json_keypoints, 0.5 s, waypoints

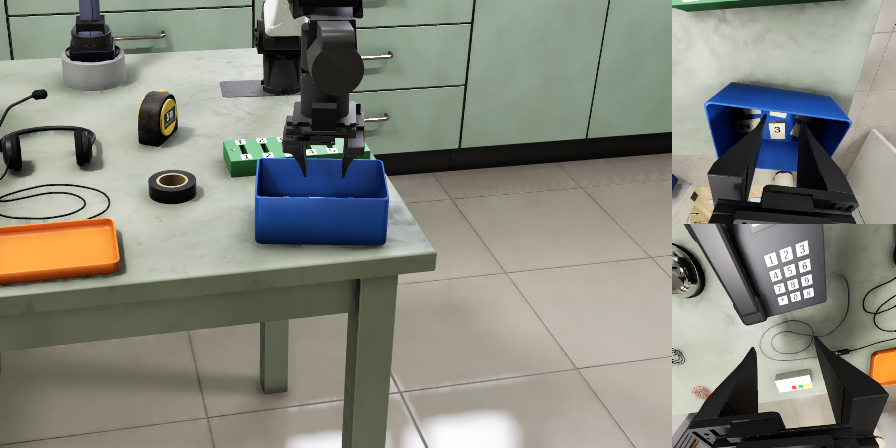R 399 -294 118, -5 -3 -100, 0 100 -3, 75. L 490 296 63, 5 1 -100, 19 98 2, 44. Camera 1652 83 638, -86 17 -48, 18 98 4
{"right": {"points": [405.0, -291.3, 238.1, 398.6, -341.9, 119.6, 398.4, -246.9, 117.1]}, "left": {"points": [483.0, 295.6, 182.4, 495.5, 327.7, 63.1, 483.6, 264.8, 62.1]}}

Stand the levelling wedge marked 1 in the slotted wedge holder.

{"left": {"points": [483.2, 293.9, 139.5, 494.3, 323.8, 19.4, 480.9, 261.2, 19.7]}}
